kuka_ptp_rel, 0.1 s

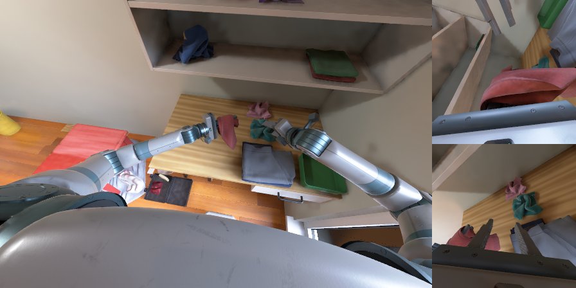R joints 35 47 -55 133 21 -73 101, 587 -170 1098, 70 26 -67, -26 -78 -57, 60. L joints 30 35 -60 99 -14 0 -10, 646 7 1068, 61 -79 -7, -35 -18 -92, 4. Torso joints 932. Base. Head 10 58. Camera 123 11 1642, 52 9 -85, 17 -98 0

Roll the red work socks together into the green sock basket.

L: PTP_REL {A1 -0.03, A2 0.03, A3 -0.05, A4 0.06, A5 1.61, A6 -0.27, A7 1.61}
L: GRIP(0.4)
